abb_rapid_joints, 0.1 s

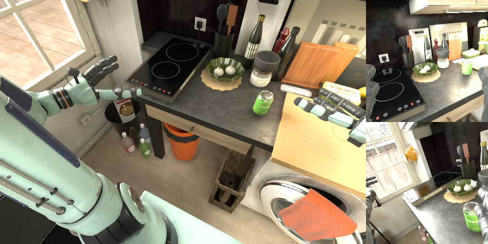R joints -1 12 -18 126 63 81 -54, 558 -126 1167, 45 89 -7, 81 -44 -38, 152, tips 0 -92 177, 15 90 178, -15 90 178. L joints 58 -6 -12 136 48 100 -90, 411 438 1157, 90 -42 -7, -42 -91 -3, 152, tips 0 92 177, 15 -91 178, -15 -91 178. Torso joints 470. Camera 38 34 1551, 56 28 -78, 45 -89 0
T_ROB_R: MoveAbsJ [-1.2,11.9,-18.4,125.9,62.6,81.5,-53.9], vmax, fine, tool0;
T_ROB_R: g_MoveTo 152.3;
T_ROB_R: Set_thumb [0.0,-91.7,176.7];
T_ROB_R: Set_index [15.2,90.1,178.2];
T_ROB_R: Set_middle [-15.2,90.1,178.2];
T_ROB_L: MoveAbsJ [57.8,-6.0,-11.6,135.9,48.1,99.5,-90.1], vmax, fine, tool0;
T_ROB_L: g_MoveTo 152.3;
T_ROB_L: Set_thumb [0.0,92.1,176.5];
T_ROB_L: Set_index [15.2,-90.7,178.0];
T_ROB_L: Set_middle [-15.2,-90.7,178.0];
Set_torso [470.2];

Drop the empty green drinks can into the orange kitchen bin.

! wait
